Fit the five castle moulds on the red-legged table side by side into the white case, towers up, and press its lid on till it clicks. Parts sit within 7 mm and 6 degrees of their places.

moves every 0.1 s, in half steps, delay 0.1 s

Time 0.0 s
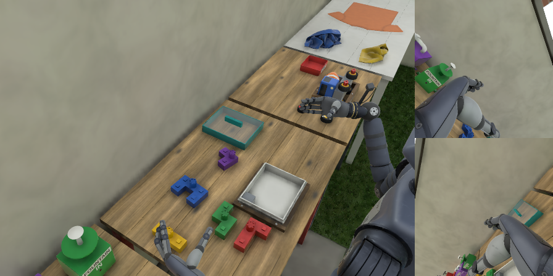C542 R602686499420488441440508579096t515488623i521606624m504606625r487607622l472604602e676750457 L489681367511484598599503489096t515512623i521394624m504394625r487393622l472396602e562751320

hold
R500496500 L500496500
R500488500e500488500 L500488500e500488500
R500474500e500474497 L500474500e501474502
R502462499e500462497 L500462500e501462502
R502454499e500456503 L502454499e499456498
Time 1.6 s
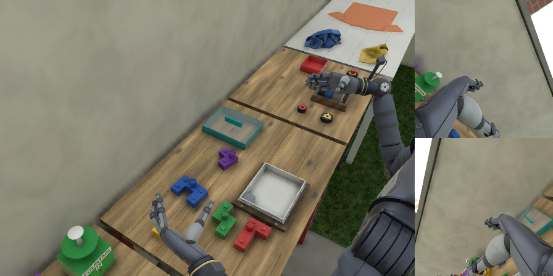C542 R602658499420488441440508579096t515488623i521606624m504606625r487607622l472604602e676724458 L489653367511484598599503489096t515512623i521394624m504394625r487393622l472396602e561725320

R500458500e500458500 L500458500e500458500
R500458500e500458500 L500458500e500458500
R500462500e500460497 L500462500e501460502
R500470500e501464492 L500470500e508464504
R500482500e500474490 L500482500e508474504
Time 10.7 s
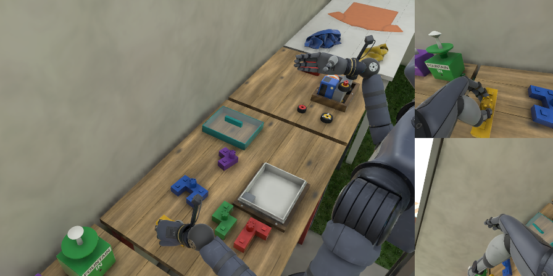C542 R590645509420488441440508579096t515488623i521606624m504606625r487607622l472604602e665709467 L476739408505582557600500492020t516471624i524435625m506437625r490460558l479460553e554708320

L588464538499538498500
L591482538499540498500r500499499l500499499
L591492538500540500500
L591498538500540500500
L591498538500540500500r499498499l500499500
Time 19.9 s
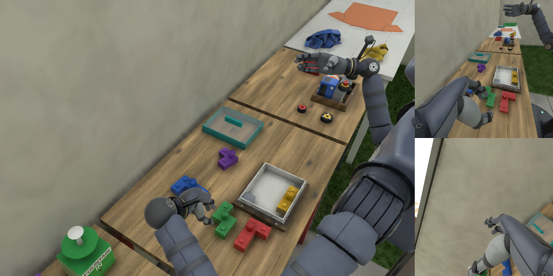C542 R590645509420488441440508579096t515488623i522605624m504606625r487592623l472599605e665709467 L504696389553584502503500400034t515478624i524429625m506429625r490459565l479461560e524675303

Rr502475452l505460452
Rr501496474l502487464
Rl500500483
hold
R497500500503498498500t500508501i500489501m500492500r500500498l500501497
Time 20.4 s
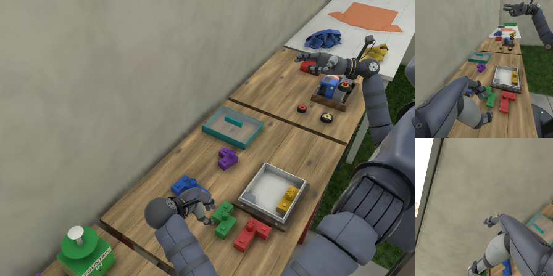C542 R590645509420488441440508579096t515488623i524605624m506606625r490540568l478538562e665709467 L504696389553584502504500400034t515478624i524429625m506429625r490459565l478461560e524675303

R489498499511498494500t500512501i500485501m500488500
R479498499521496491500t500512501i500487500m500488500
R472498499527492486500t500512500i500489500m500488500
R468498498532492485500t500513500i500488500m500488500
R466500496533492484500t500512500i500488500m500488500
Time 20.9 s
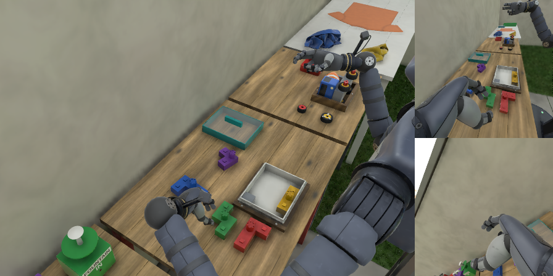C542 R585645508423505437436500577069t515504624i524586625m506590625r490540566l478539560e665706473 L504696389553584502504500400034t515478624i524429625m506429625r490459565l479461560e524675303

R466502496533492484500t500511500i500495500m500489500
R466502496533492484500t500504500i500497500m500495500
R465504494533490484500t500503500i500498500m500496500
R463506496533492484500t500501500m500499500
R463508496533492484500t500508499i499495499m500495499r500500499l501500499
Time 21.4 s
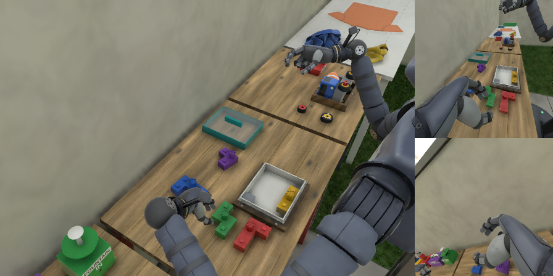C542 R576648507432536437429487569047t515516624i524577625m506578625r490540566l478539560e664698485 L504696389553584502504500400034t515478624i524429625m506429625r490459565l479461560e524675303

R465510494535492483500t500502500i500499500m500499500r500501500l501500500
R467512493535492483500i500501500r500500501e481474530
R467514493533492484500r500500501
R464516493533492484500
R464518493533492484500t500499500
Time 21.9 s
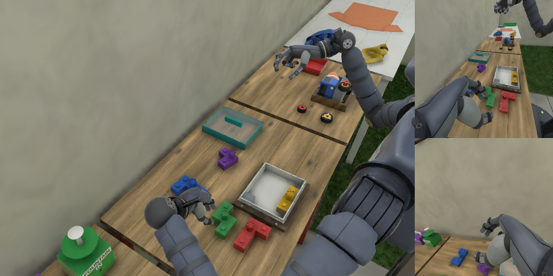C542 R567652506444565448421478557043t515518624i524576625m506576625r490540566l479539560e660690494 L504696389553584502504500400034t515478624i524429625m506429625r490459565l478461560e524675303

R464520493533492484500
R465524492534492486500
R465526492534490486500
R465528492533490484500
R464532493533492484500
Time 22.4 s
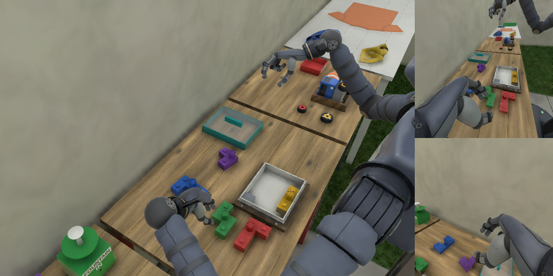C542 R559659505458584466414474544044t515518624i524576625m506576625r490540566l479539560e654683500 L504696389553584502503500400034t515478624i524429625m506429625r490459565l479461560e524675303

R463536491533492484500
R464538490533492484500
R464542490533492484500
R464548490534492486500
R464552490534492486500
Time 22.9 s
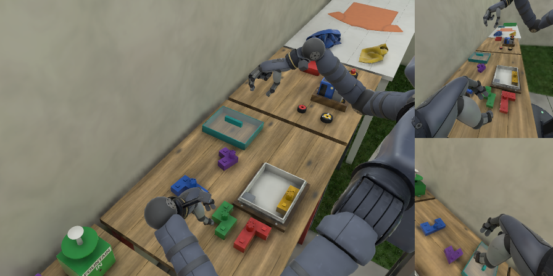C542 R548671503476597495406478527044t515518624i524576625m506576625r490540566l479539560e646680502 L504696389553584502503500400034t515478624i524429625m506429625r490459565l478461560e524675303

R465556492533492484500
R464562490533490484500
R464570490533490484500
R464580490533492484500
R467590490533492484500
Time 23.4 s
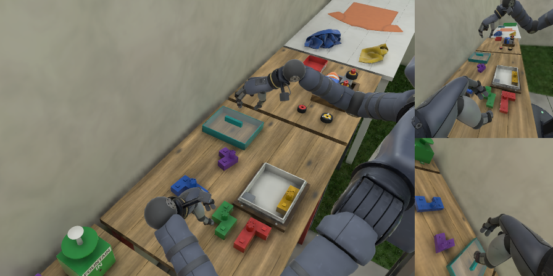C542 R539688502490596525402486513044t515518624i524576625m506576625r490540566l479539560e638681500 L504696389553584502504500400034t515478624i524429625m506429625r490459565l479461560e524675303

R467600490532492485500
R471606492529492488500
R475608494525492490500
R481610495519494492500
R486610496515496493500
